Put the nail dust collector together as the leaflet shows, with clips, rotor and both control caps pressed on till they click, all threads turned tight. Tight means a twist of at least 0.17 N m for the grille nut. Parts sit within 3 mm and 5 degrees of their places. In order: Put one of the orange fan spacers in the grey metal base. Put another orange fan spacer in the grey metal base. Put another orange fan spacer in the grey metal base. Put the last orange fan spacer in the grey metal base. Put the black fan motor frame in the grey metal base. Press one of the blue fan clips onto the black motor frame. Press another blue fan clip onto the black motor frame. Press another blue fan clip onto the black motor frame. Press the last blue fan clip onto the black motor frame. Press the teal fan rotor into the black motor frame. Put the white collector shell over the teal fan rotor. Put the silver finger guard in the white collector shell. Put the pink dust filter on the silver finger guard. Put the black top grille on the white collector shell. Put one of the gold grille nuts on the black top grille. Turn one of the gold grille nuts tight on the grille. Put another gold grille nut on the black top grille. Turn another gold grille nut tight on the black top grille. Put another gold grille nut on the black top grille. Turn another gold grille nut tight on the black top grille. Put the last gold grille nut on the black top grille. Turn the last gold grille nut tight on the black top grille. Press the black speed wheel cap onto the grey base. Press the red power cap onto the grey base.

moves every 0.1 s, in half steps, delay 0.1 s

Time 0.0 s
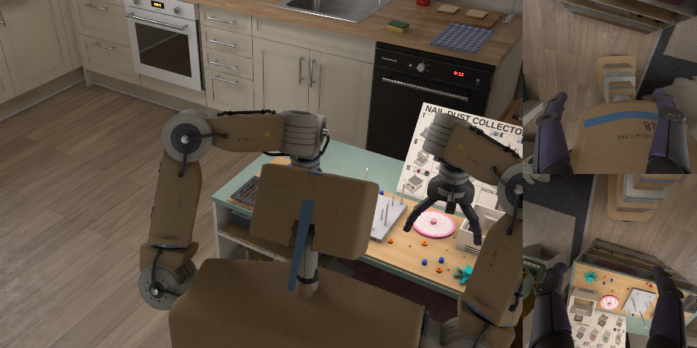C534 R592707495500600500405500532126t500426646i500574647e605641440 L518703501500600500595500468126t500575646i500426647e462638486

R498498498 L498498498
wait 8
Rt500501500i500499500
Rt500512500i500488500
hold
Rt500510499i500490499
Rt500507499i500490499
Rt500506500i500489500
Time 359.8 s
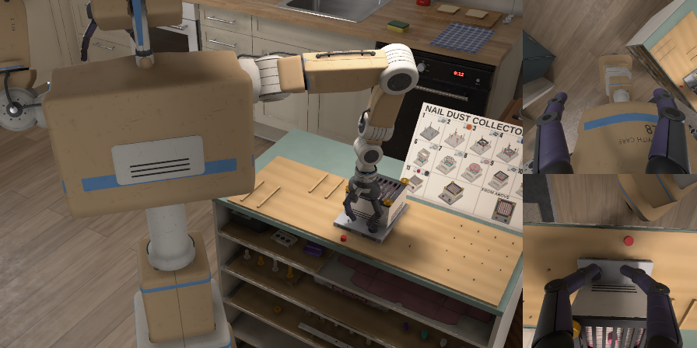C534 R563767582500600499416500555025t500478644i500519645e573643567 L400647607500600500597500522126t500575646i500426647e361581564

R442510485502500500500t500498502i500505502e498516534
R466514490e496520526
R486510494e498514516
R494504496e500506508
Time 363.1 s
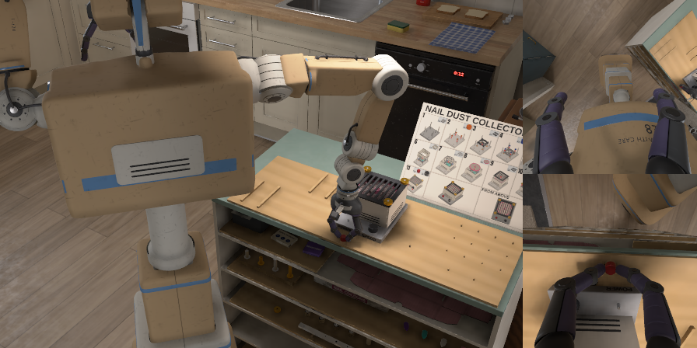C534 R553780580500600500416500555013t500486646i500516646e571655582 L400647607500600500597500522126t500575646i500426647e361581564

R498496498
R498486498
R498474498
R500458500
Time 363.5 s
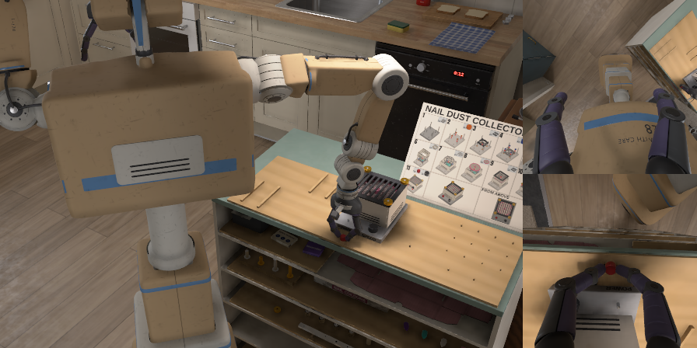C534 R553779580500600500416500555013t500486646i500516646e571654581 L400647607500600500597500522126t500575646i500426647e361581564

R502446508
R508454530
R515466550
R519474556
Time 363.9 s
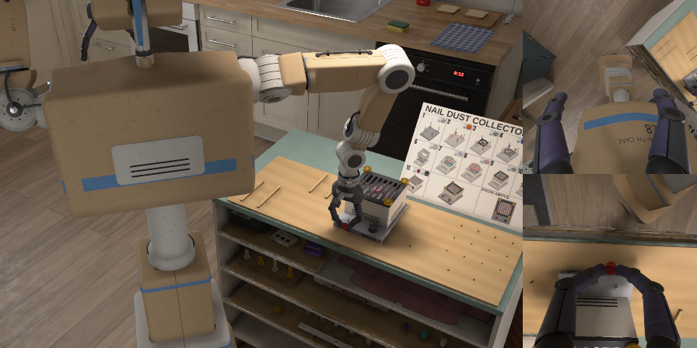C534 R554769583500600500416500555013t500486646i500516646e573646575 L400647607500600500597500522126t500575646i500426647e361581564

R517480554500498500500
R512494536
R504504516
hold
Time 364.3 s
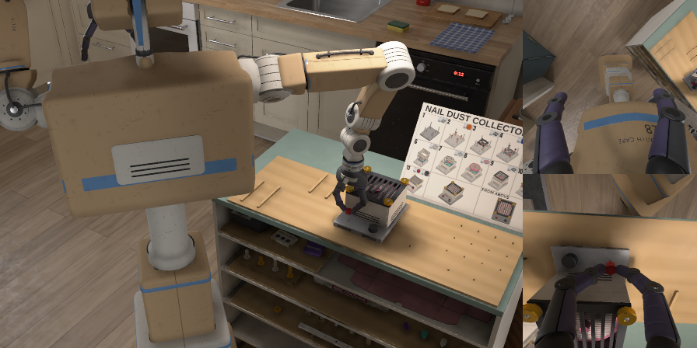C534 R558766594500600500416500554013t500486646i500516646e573645575 L400647607500600500597500522126t500575646i500426647e361581564

R498498500
R498498498
hold
hold
hold
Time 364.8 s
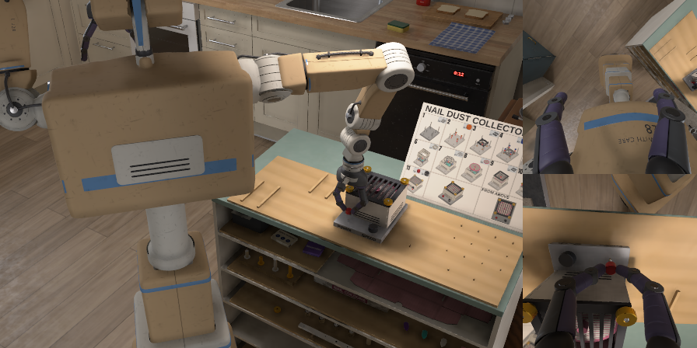C534 R558767595500600500416500554013t500486646i500516646e572646576 L400647607500600500597500522126t500575646i500426647e361581564

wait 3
R500508498
R500518498
R500522498
R500520498
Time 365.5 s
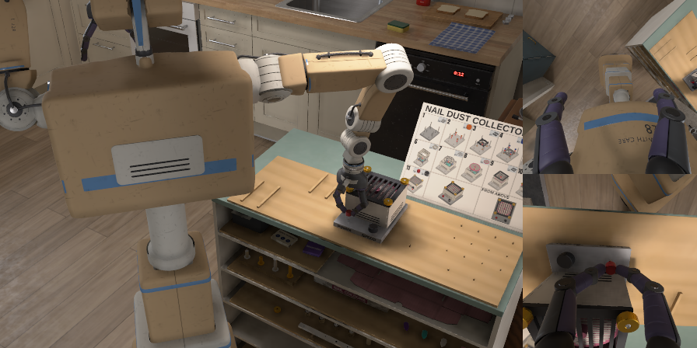C534 R558769595500600500416500554013t500486646i500516646e572648577 L400647607500600500597500522126t500575646i500426647e361581564

R500516496
R498508498
R498502498
hold
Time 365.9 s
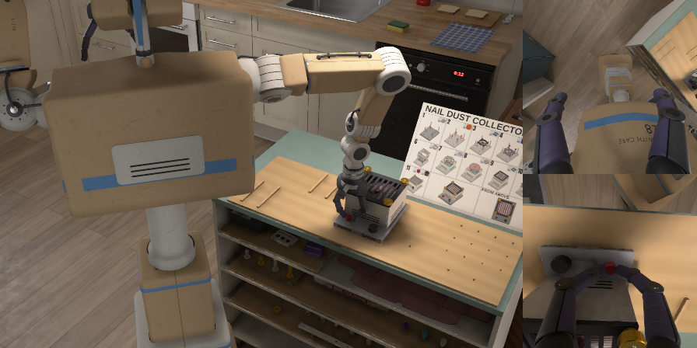C534 R558773595500600500416500554013t500486646i500516646e572650580 L400647607500600500597500522126t500575646i500426647e361581564

hold
Rt500508497i500488496
R498498498t500516493i500477490
R498504498t500524487i500465480
R498510498t500526486i500464479
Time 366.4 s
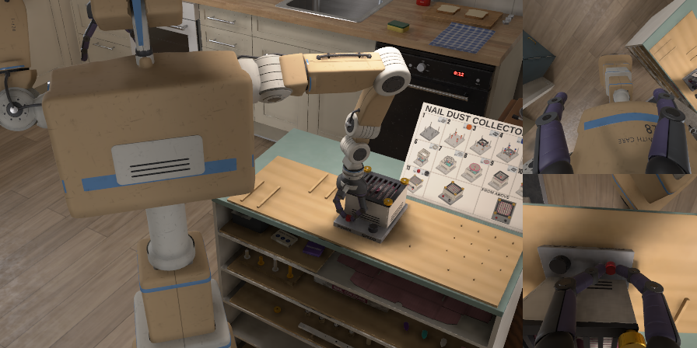C534 R558774595500600500416500554012t500487646i500515646e572651580 L400647607500600500597500522126t500575646i500426647e361581564

R498512498i500464478
R498512498i500464479
R498512498
R498508498
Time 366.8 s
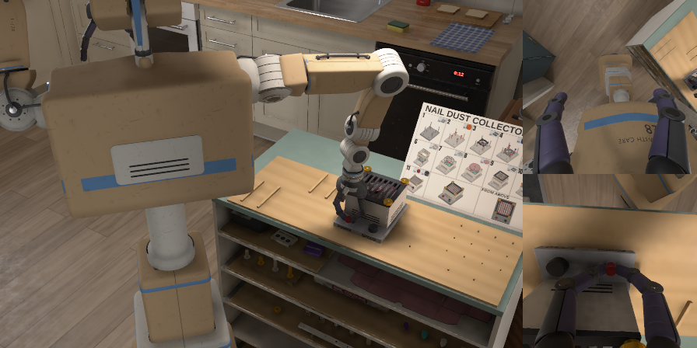C534 R558775595500600500416500554010t500488645i500515645e571652582 L400647607500600500597500522126t500575646i500426647e361581564

R498502498
R498496498
R498494498
R498490498
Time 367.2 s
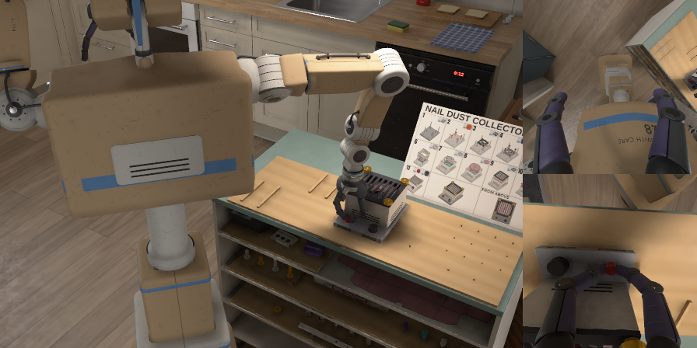C534 R559775595500600500416500554011t500488645i500515646e571652581 L400647607500600500597500522126t500575646i500426647e361581564

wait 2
Rt500520490i500471485
Rt500507497i500490496
Rt500499500i500501500
Rt500497500i500503500
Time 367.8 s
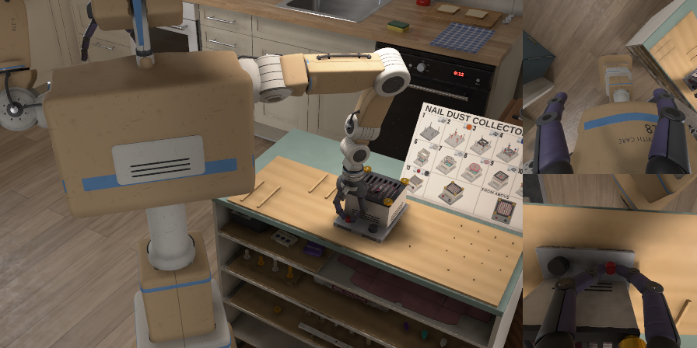C534 R558775595500600500416500554013t500486646i500516646e571651581 L400647607500600500597500522126t500575646i500426647e360581563

Rt500496500i500504500
Rt500491500i500507500
Ri500505500
Rt500495500
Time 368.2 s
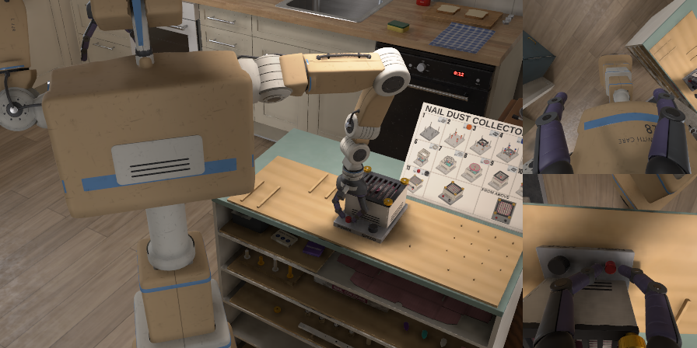C534 R558774595500600500416500554026t500479646i500521646e571651581 L400647607500600500597500522126t500575646i500426647e361581564

Rt500499500
hold
R498494498
R498478498
R498458498
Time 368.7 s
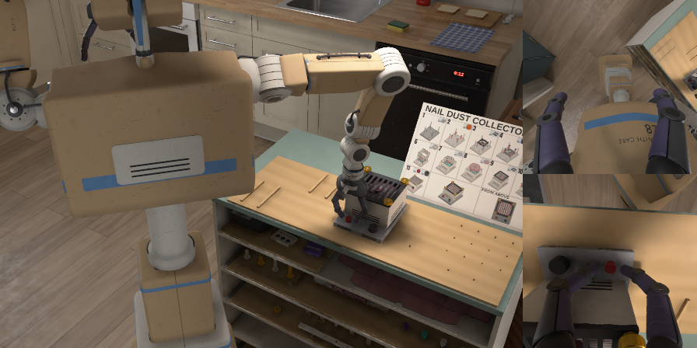C534 R558773595500600500416500554030t500476646i500523646e571651581 L400647607500600500597500522126t500575646i500426647e361581564

R498436498
R498418498
R496410496
R492410494
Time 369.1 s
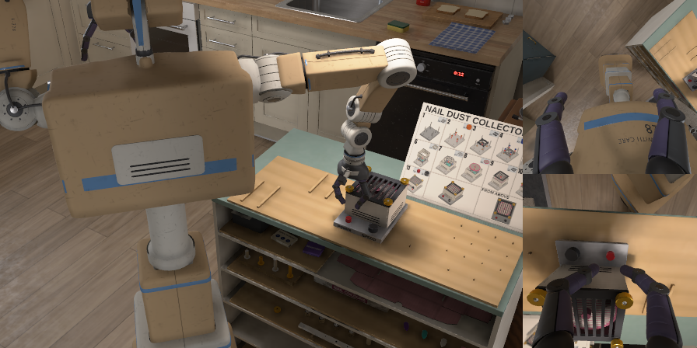C534 R558759595500600500416500554030t500476646i500523646e573642572 L400647607500600500597500522126t500575646i500426647e361581564

R484418490
R476426486t500494500i500506500
R478446488t500490500i500510500
R484464490
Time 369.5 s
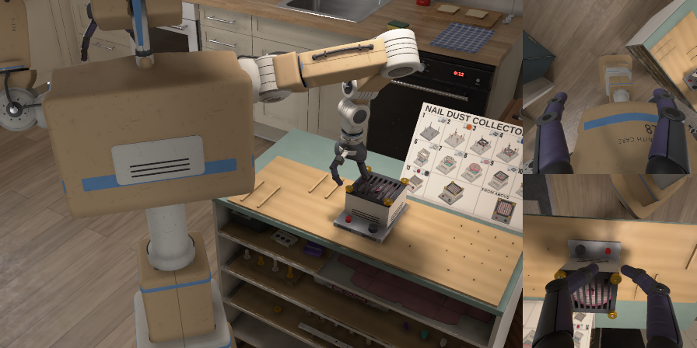C534 R555742593500600500416500554036t500473646i500526646e572631562 L400647607500600500597500522126t500575646i500426647e361581564

R490484494
R496494496
hold
hold
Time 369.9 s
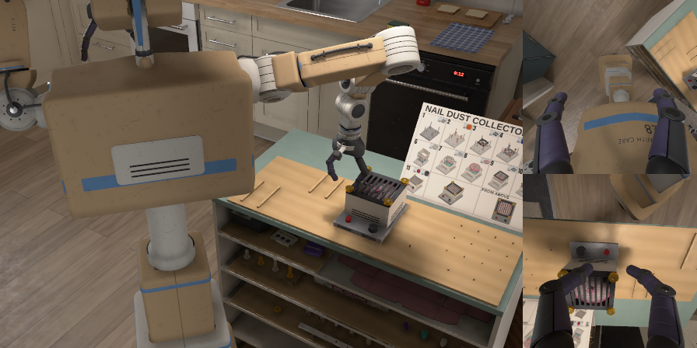C534 R554739593500600500416500554050t500466646i500533646e571629560 L400647607500600500597500522126t500575646i500426647e361581564

hold
hold
hold
hold
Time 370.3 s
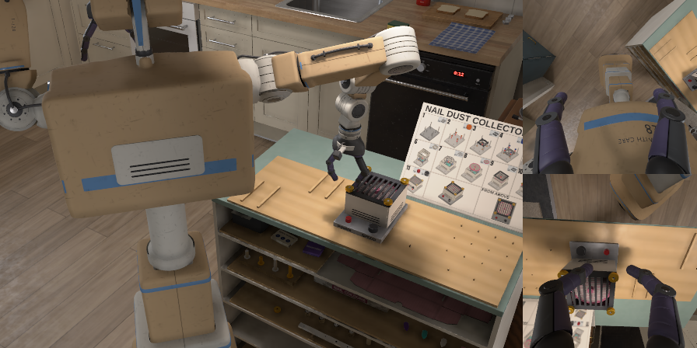C534 R554739593500600500416500554050t500466646i500533646e571629560 L400647607500600500597500522126t500575646i500426647e361581564

hold
hold
hold
hold
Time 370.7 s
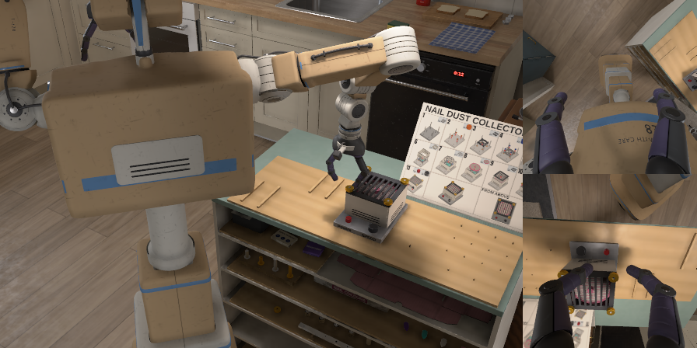C534 R554739593500600500416500554050t500466646i500533646e571629560 L400647607500600500597500522126t500575646i500426647e361581564

done
